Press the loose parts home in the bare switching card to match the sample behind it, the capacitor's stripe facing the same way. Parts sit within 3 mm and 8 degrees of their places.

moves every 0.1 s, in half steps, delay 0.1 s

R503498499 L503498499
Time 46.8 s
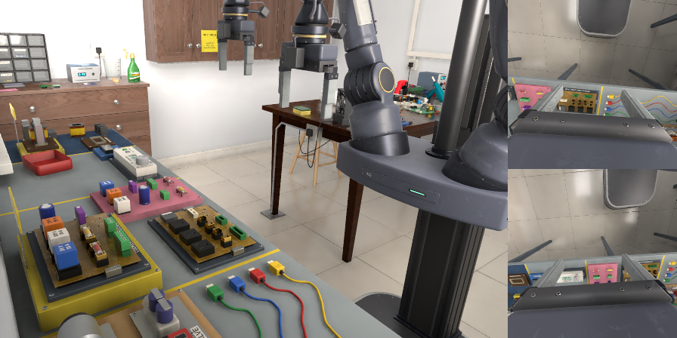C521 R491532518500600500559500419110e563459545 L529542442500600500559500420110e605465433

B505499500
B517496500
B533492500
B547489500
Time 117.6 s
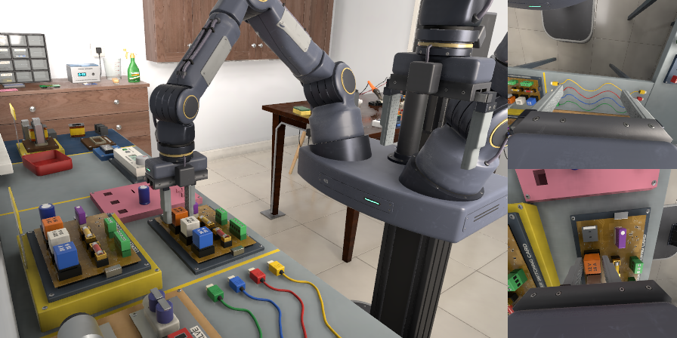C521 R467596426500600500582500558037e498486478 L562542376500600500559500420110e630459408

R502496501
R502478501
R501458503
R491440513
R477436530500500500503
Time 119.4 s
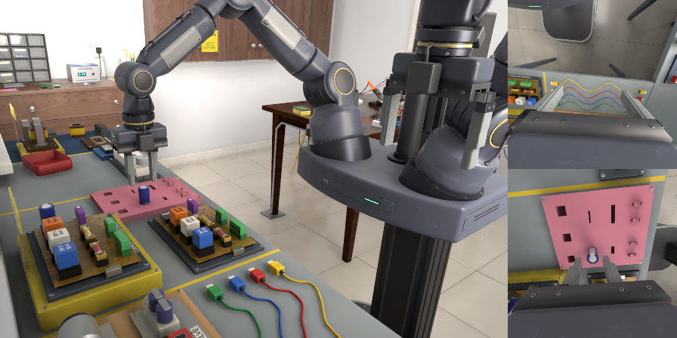C521 R441589457500600500582500558040e491485498 L562542376500600500559500420110e630459408

hold
hold
R503498499
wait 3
R502522501
R503544502
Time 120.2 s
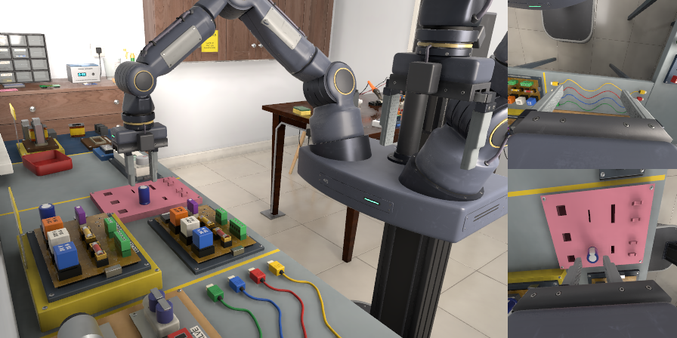C521 R442589456500600500582500558040e491485498 L562542376500600500559500420110e630459408

R503550502
R501534503
R501518503
hold
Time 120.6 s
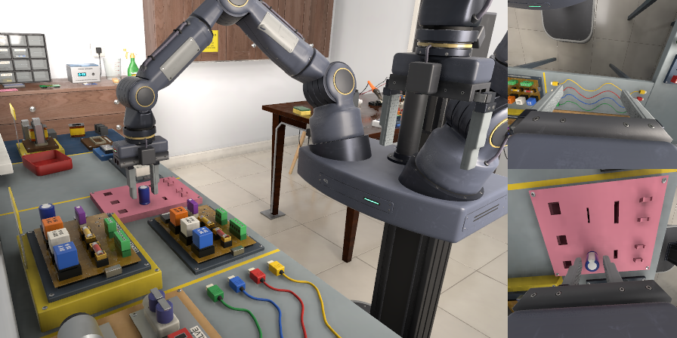C521 R442597456500600500582500558040e488489496 L562542376500600500559500420110e630459408

hold
R502498501500498500460
hold
hold
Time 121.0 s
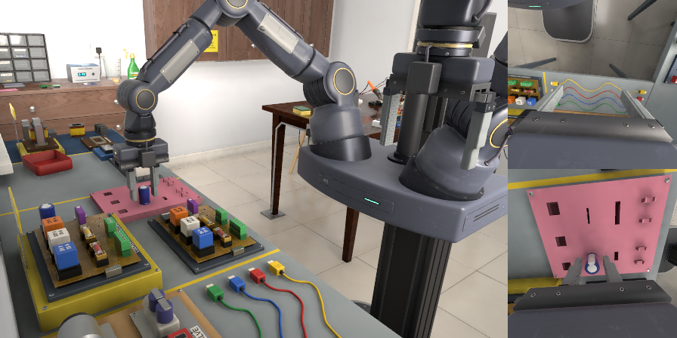C521 R442598457500600500581500558040e488489496 L562542376500600500559500420110e630459408

hold
hold
hold
hold
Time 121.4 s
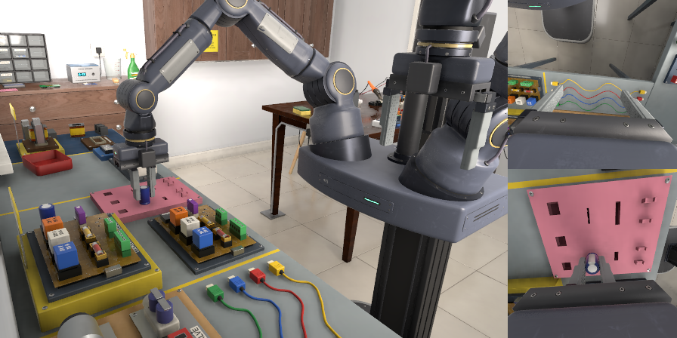C521 R442598457500600500581500558024e488489496 L562542376500600500559500420110e630459408

hold
R504478498
R511458491
R534452465
R558464440
R575482423
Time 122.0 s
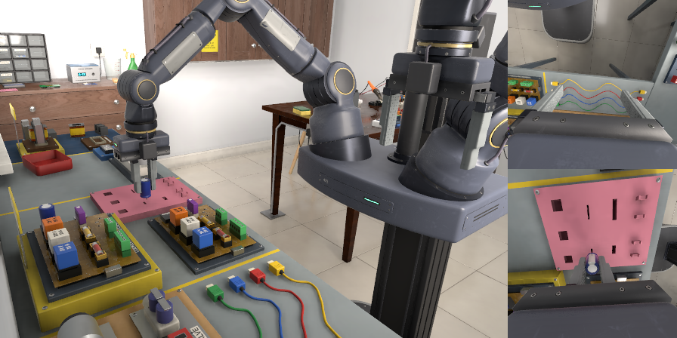C521 R444592454500600500581500558024e491486496 L562542376500600500559500420110e630459408

R574496425498500499500e528488452
R558508440e520498458
R539514461
R520512482
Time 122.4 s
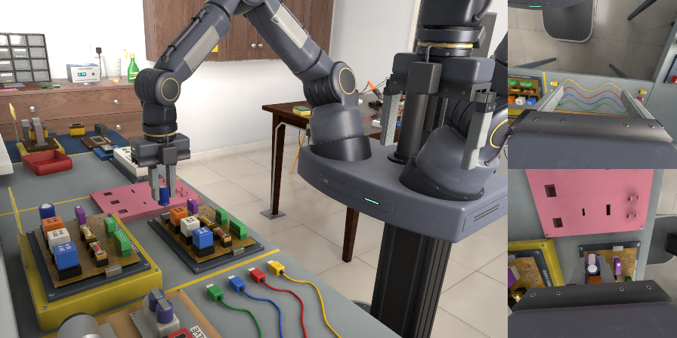C521 R458591439500600500581500558024e496483487 L562542376500600500559500420110e630459408

hold
R502498501
hold
hold
R500500500
